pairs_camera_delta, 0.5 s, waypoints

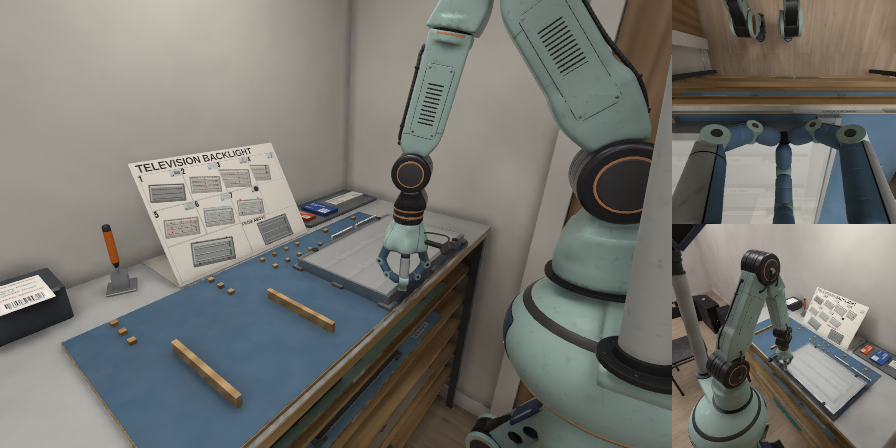R 142 131 761, -2 93 37, -93 12 -34, 11, tips 0 -13 131, 12 7 132, -11 6 132. Base. Camera 440, 1 -93 -37

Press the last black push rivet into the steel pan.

position x=+0 y=-2 z=-1 rotation rx=-0.2 ry=-0.2 rz=+0.0 grip=-2 thumb thumb_x=+0 thumb_y=-1 thumb_z=+2 index index_x=+1 index_y=+0 index_z=+2 middle middle_x=-1 middle_y=+0 middle_z=+2 | base forward=+0 left=+0 turn_left=+0.0
